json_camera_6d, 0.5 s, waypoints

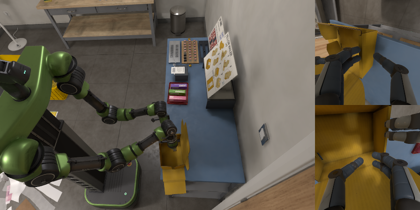R 114 246 1314, 20 22 96, -9 -97 24, 19, tips 0 -18 145, 12 19 146, -12 18 146. L 59 193 1398, 16 90 40, 4 -41 91, 29, tips 0 22 145, 12 -25 147, -12 -23 147. Base. Camera 2155, -9 -54 -83
{"right": {"position": [0.114, 0.246, 1.314], "rotation": [-0.977, 0.132, 0.169, -0.089, -0.966, 0.241], "gripper": 0.019, "thumb": [0.000, -0.018, 0.145], "index": [0.012, 0.019, 0.146], "middle": [-0.012, 0.018, 0.146]}, "left": {"position": [0.059, 0.193, 1.398], "rotation": [-0.986, 0.134, 0.100, 0.036, -0.411, 0.911], "gripper": 0.029, "thumb": [0.000, 0.022, 0.145], "index": [0.012, -0.025, 0.147], "middle": [-0.012, -0.023, 0.147]}, "base": [0.000, 0.000, 0.000]}

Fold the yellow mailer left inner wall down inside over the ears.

{"right": {"position": [0.104, 0.313, 1.261], "rotation": [-0.876, 0.379, 0.298, -0.172, -0.823, 0.541], "gripper": 0.023, "thumb": [0.000, -0.021, 0.146], "index": [0.012, 0.020, 0.146], "middle": [-0.012, 0.019, 0.147]}, "left": {"position": [0.059, 0.197, 1.403], "rotation": [-0.987, 0.133, 0.096, 0.031, -0.422, 0.906], "gripper": 0.013, "thumb": [0.000, 0.022, 0.145], "index": [0.012, -0.015, 0.145], "middle": [-0.012, -0.018, 0.146]}, "base": [0.000, 0.000, 0.000]}
